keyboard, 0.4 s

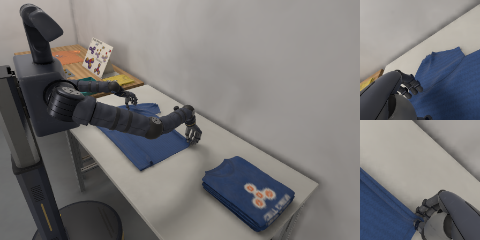R 88 844 1141, -23 95 -20, 72 31 63, 0, tips 18 47 121, 23 59 126, 4 55 124, -12 53 122, -28 54 109. L -298 823 1499, 7 99 10, -56 12 -82, 49, tips 16 -16 124, 21 -80 125, 4 -82 125, -13 -80 122, -28 -81 109. Base. Camera 876, 2 52 85, 100 -5 0

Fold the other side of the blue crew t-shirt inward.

L> d33 r12 w28 k2 e5 j1 x1 thumb -1 12 2 index 0 -5 2 middle 0 1 1 ring 0 -2 0 little 0 -2 0
